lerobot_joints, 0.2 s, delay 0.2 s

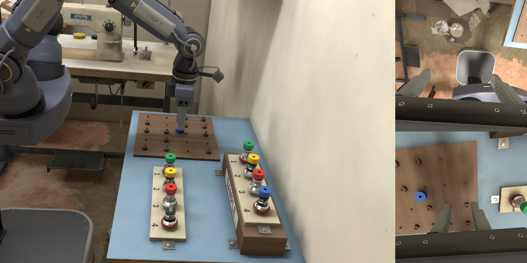R joints 0 37 -2 86 -23 58 13, 526 -243 945, 0 0 -100, -2 -100 0, 36. L joints -21 1 -4 105 -19 80 21, 356 206 1123, 0 0 -100, 0 -100 0, 110. Torso joints 531. Base. Camera 430 -1270 1451, 13 88 -46, 99 -9 11
{"right_j1.pos": -0.2, "right_j2.pos": 37.3, "right_j3.pos": -1.9, "right_j4.pos": 86.4, "right_j5.pos": -22.6, "right_j6.pos": 58.1, "right_j7.pos": 12.5, "right_grip.pos": 33, "left_j1.pos": -20.7, "left_j2.pos": 1.2, "left_j3.pos": -4.3, "left_j4.pos": 105.0, "left_j5.pos": -19.5, "left_j6.pos": 80.3, "left_j7.pos": 20.7, "left_grip.pos": 100, "t1.pos": 530.9, "forward.pos": 0.0, "left.pos": 0.0, "turn_left.pos": 0.0}

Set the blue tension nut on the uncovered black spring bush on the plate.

{"right_j1.pos": -9.0, "right_j2.pos": 43.7, "right_j3.pos": -1.5, "right_j4.pos": 84.9, "right_j5.pos": -22.7, "right_j6.pos": 56.5, "right_j7.pos": 22.7, "right_grip.pos": 33, "left_j1.pos": -20.7, "left_j2.pos": 1.2, "left_j3.pos": -4.3, "left_j4.pos": 105.0, "left_j5.pos": -19.5, "left_j6.pos": 80.3, "left_j7.pos": 20.7, "left_grip.pos": 100, "t1.pos": 530.8, "forward.pos": 0.0, "left.pos": 0.0, "turn_left.pos": 0.0}
